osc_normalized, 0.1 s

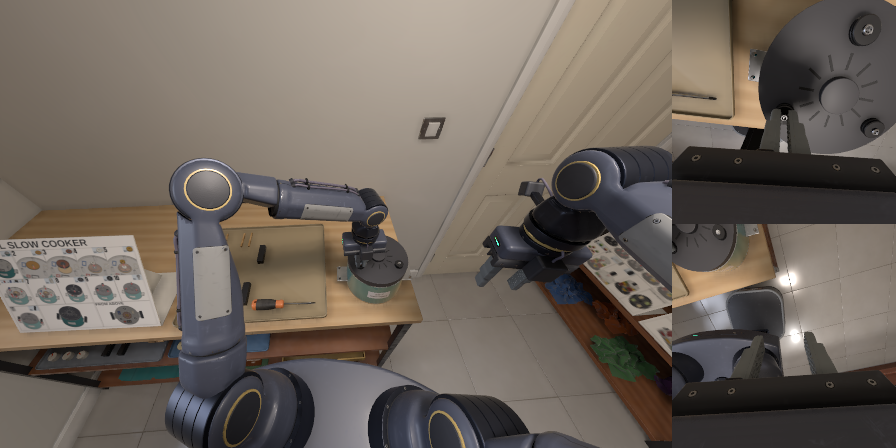R 282 -264 1222, 0 0 -100, 0 -100 0, 48. L 425 -25 1023, 0 0 -100, 22 -98 0, 8. Base. Camera 51 8 1592, 67 8 -74, 11 -99 0

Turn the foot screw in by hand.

[0.000, 0.000, 0.000, 0.000, 0.000, 0.000, 0.13, 0.000, 0.000, 0.000, 0.001, 0.000, -0.346, 1.00, 0.000, 0.000, 0.000]
